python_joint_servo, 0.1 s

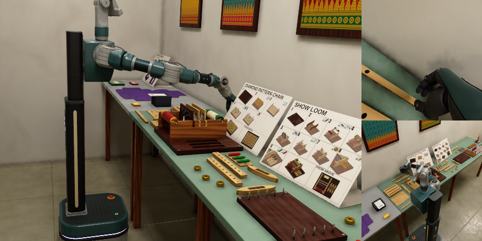R joints 79 30 -89 47 73 -45 21, 771 -233 856, -1 0 -100, 100 2 -1, 13, tips 15 33 124, 23 61 126, 6 61 125, -10 40 66, -21 39 60. Torso joints 670. Base. Camera -195 -2113 1348, 32 92 -25, 95 -32 5
arm.servo_j([1.373, 0.529, -1.548, 0.814, 1.278, -0.790, 0.373])
arm.gripper.move(0.013)
arm.move_thumb(0.015, 0.033, 0.124)
arm.move_index(0.023, 0.061, 0.126)
arm.move_middle(0.006, 0.061, 0.125)
arm.move_ring(-0.010, 0.040, 0.066)
arm.move_little(-0.021, 0.039, 0.060)
torso.move(0.670)
base.move(0.000, 0.000, 0.000)

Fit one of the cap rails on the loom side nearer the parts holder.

arm.servo_j([1.352, 0.519, -1.545, 0.797, 1.268, -0.765, 0.373])
arm.move_index(0.024, 0.062, 0.126)
arm.move_middle(0.006, 0.061, 0.126)
arm.move_ring(-0.010, 0.041, 0.065)
